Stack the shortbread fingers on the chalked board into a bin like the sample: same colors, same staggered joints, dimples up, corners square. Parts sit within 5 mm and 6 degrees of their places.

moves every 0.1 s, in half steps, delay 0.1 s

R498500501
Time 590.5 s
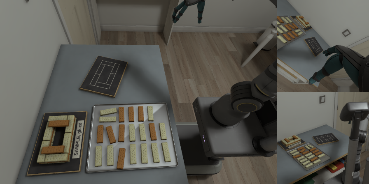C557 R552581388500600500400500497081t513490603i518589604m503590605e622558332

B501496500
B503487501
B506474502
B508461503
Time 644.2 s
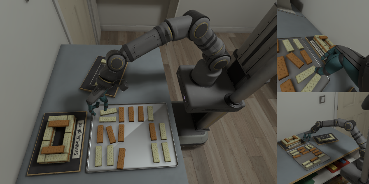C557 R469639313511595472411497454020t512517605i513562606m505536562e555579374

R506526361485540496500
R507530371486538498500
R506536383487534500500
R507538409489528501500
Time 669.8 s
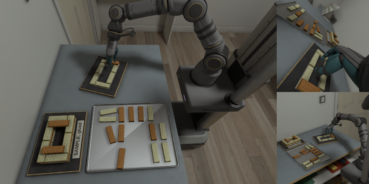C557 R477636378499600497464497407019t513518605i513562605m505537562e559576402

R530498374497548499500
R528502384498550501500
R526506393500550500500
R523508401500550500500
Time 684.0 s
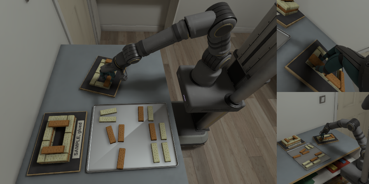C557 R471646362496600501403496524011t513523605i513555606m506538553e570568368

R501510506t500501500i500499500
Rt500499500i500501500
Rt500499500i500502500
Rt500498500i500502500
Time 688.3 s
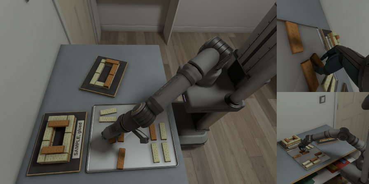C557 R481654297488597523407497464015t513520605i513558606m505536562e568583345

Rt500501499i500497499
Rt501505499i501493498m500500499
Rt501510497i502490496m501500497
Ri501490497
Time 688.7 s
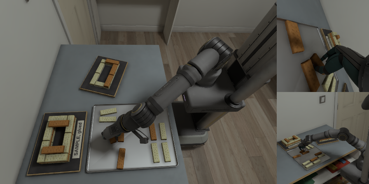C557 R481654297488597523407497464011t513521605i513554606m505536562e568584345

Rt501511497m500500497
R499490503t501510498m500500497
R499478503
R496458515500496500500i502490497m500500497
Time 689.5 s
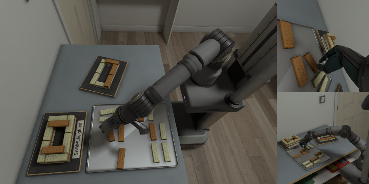C557 R479646303486597522410497457000t514531603i514545603m505537555e568579350

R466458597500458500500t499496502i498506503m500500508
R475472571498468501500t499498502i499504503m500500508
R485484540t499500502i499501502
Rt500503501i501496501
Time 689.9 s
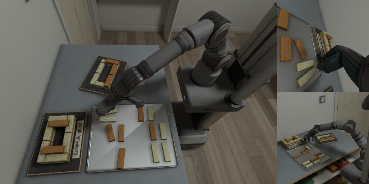C557 R474640316482597518421497439001t513529604i513549605m506536561e566573364

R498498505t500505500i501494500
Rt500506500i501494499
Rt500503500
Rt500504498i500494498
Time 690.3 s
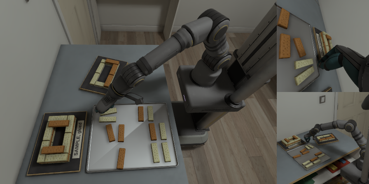C557 R473639317481597518422496437000t513533605i514544606m506537562e565572366

R500488500t500500499i500499499
R500474500t500492500i499509501
R505472487500508500500t500485500i499517500
R512480468500520500500t500486500i499517500
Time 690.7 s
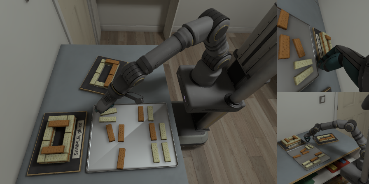C557 R474637316481597518422496437000t513530605i514547606m506537562e566572366

R520504447500532500500t500490500
R525528434500540500500
R525548429501542502500
R524558432501538502500
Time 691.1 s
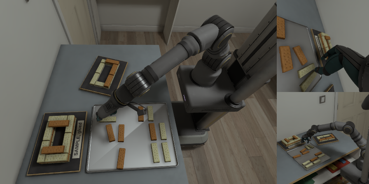C557 R477638308485597520413497451019t512518605i513561605m506537562e567573359

R520560447501530502500
R512556464500522500500
R507540481
R503522492
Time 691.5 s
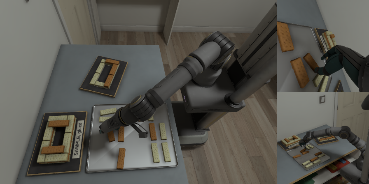C557 R480648300488597523406497467019t512517605i513561605m506537562e568580348

hold
hold
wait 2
R501502502
R500508500500502500500
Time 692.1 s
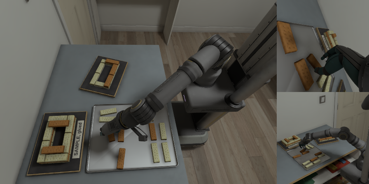C557 R480650299489597523405497468019t512517605i513561605m506537562e568582347

R500512500
R500514500
R499514503
R499514503
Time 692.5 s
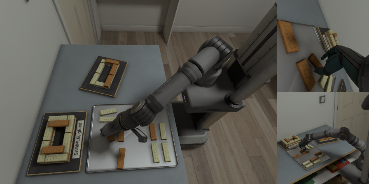C557 R480651299489597524405497469019t512517605i513561605m506537562e568583346

R499512503t500506500i500495500
R499508503
Rt500506500i500495500
R499502503t500505500i500495500
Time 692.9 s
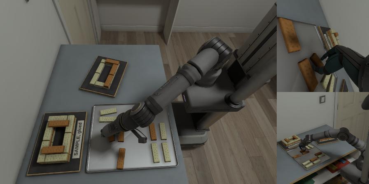C557 R480653299489597524405497469014t512521605i513558605m506537562e568584345

Rt500501500i500499500
Rt501504499i501495499
Rt501509497i501491497m500500497
Rt501510497i501490497
R501498502t501510497i501490497
R501486502m500500497
R499470507500498500500
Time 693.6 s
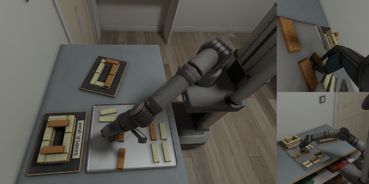C557 R480654299489597524405497469010t513524604i513555605m506537559e568584345

R493452523500490500500m500500497
R486440542500482500500
R477438565498470501500t500501500i500499500m500500497
R470442584498462501500t500500501i500500501
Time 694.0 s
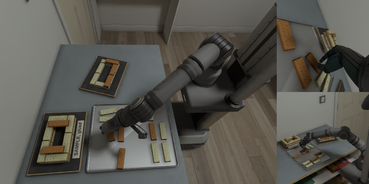C557 R479648302488597523406497465000t514532602i514547603m506537556e568580349

R471456581500462500500t499497503i499503503m499500507
R480474558500474500500t499499502i499502502
R491488528500486500500t499501501i500499501
Rt500505500i501495500
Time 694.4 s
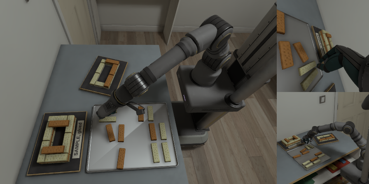C557 R475640313484597520415497448000t513530604i513549605m505536560e567573360

Rt500505500
Rt500505500i500495500
Rt500502499i500497499
R501494502t500502499
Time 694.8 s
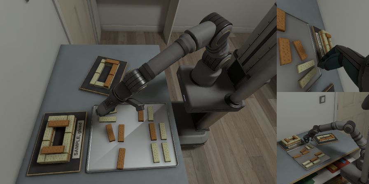C557 R475640314483597520416497446000t513534605i514545606m505537562e567573362

R501482502t500496500i500503500
R501474497497502499500t500488500i499512500
R504476485493508494500t500484500i499516500
R510490469486516489500
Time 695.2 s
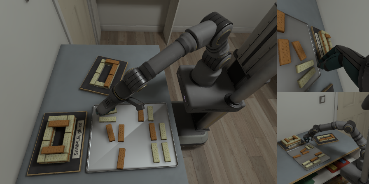C557 R475638314483597520416496446000t513531605i514548605m505537562e567572362

R514512454480522485500t500492500
R519534445475526483500
R519550445474526486500
R517558450476524487500i500501500
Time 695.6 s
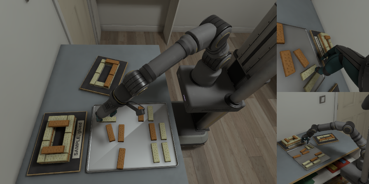C557 R477639308492599512411498455018t512518604i513561605m505537562e566574360

R512558464481518491500
R507548477487512495500
R504532489492508497500
hold
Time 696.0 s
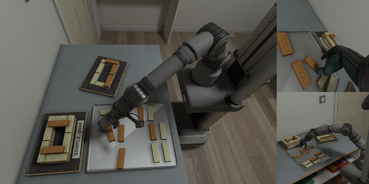C557 R479648300498600501406499466019t512517605i513561605m505537562e565578355

hold
hold
R501498502
hold
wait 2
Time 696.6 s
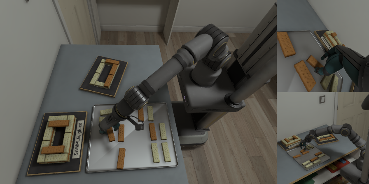C557 R480650300499600500405499467019t512517605i513561605m505537562e564578355

R501498502
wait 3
R499504503
R499508503
R499514503
R501514502
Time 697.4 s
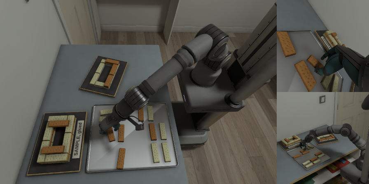C557 R480651300499600500405499467019t512517605i513561605m505537562e564578355

R501516502
R501514502t500503500i499497500
R499512503t500506500i499495500
Ri500495500
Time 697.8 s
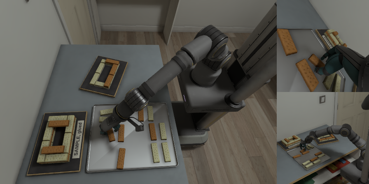C557 R480653300499600500405499467018t513518605i513560605m505537562e564579354

R499504503t500505500i500494500
Rt500504500i500494500
Rt500501499i500498499
Rt500505498i501494498m500500498
Rm501500497
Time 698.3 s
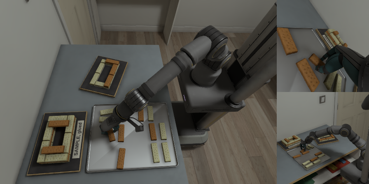C557 R480654300499600500405499467012t513522604i512556605m505537562e564579354

Rt501507499i501494499
R501492502m500500497
R499478503m500500497
R497462512500498500500
R493448532500492500500m500500497
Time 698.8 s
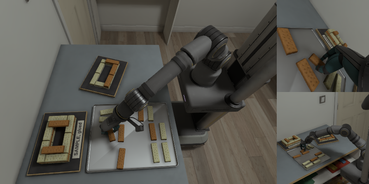C557 R480653300499600500405499467011t513523604i513556605m505537558e564579354

R486444559500484500500
R478446587500476500500
R474452602500472500500
R473462605500470500500
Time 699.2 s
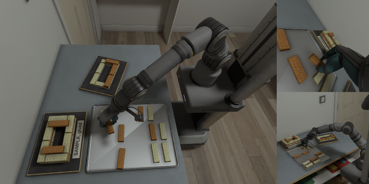C557 R478645307499600500408499461010t513523604i513556606m505537555e564575361

R477472594500472500500
R481480577500478500500
R488488554500484500500
hold
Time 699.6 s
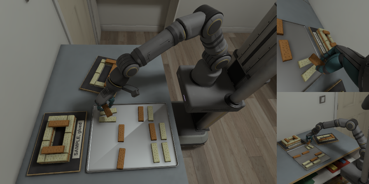C557 R474640322499600500415499448010t513523604i513556606m505537555e562572374

hold
R498498505
hold
hold
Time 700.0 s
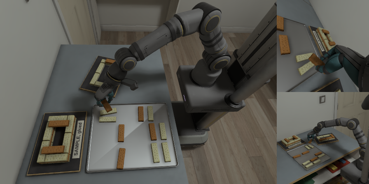C557 R473639326499600500417499444010t513523604i513556606m505537555e562572376

hold
hold
hold
R498502501
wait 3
R501498502
